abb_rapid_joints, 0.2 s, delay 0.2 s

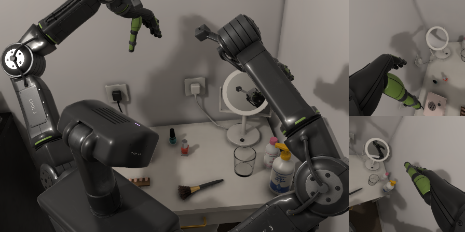R joints 141 29 -86 87 -78 102 -120, 413 -104 1277, 0 0 -100, 100 0 0, 29, tips 60 101 77, 26 139 102, 5 150 106, -17 142 101, -39 118 92. L joints -19 135 51 78 116 -83 23, 468 321 1266, 0 0 -100, -100 0 0, 96, tips 15 12 123, 21 -106 124, 4 -106 125, -13 -107 122, -28 -104 102. Torso joints 341. Camera -197 -438 1774, 55 55 -63, 66 -75 -7
T_ROB_R: MoveAbsJ [141.4,29.2,-85.5,87.1,-77.8,102.0,-120.4], vmax, fine, tool0;
T_ROB_R: g_MoveTo 28.6;
T_ROB_R: Set_thumb [59.8,100.8,76.7];
T_ROB_R: Set_index [26.3,139.2,102.2];
T_ROB_R: Set_middle [4.5,149.8,105.5];
T_ROB_R: Set_ring [-17.2,141.9,100.7];
T_ROB_R: Set_little [-38.5,117.6,91.6];
T_ROB_L: MoveAbsJ [-18.7,134.8,51.4,77.9,115.7,-83.4,23.2], vmax, fine, tool0;
T_ROB_L: g_MoveTo 96.0;
T_ROB_L: Set_thumb [15.0,12.0,123.1];
T_ROB_L: Set_index [21.1,-105.6,124.2];
T_ROB_L: Set_middle [4.0,-106.2,125.3];
T_ROB_L: Set_ring [-12.6,-106.9,121.5];
T_ROB_L: Set_little [-28.1,-104.4,102.2];
Set_torso [340.5];

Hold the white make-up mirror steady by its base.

T_ROB_R: g_MoveTo 0.0;
T_ROB_R: Set_thumb [32.2,79.5,94.5];
T_ROB_R: Set_index [29.4,113.6,119.6];
T_ROB_R: Set_middle [5.1,38.8,68.1];
T_ROB_R: Set_ring [-9.9,36.9,62.2];
T_ROB_R: Set_little [-21.8,35.7,63.1];
